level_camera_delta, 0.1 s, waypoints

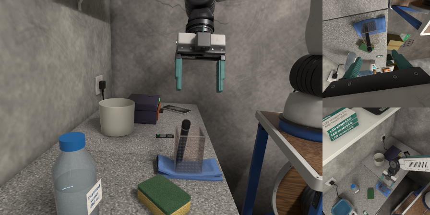R 93 81 465, 0 91 -42, 100 0 1, 86. Camera 1079, 1 28 96, 100 -4 0

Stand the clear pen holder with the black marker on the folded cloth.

done
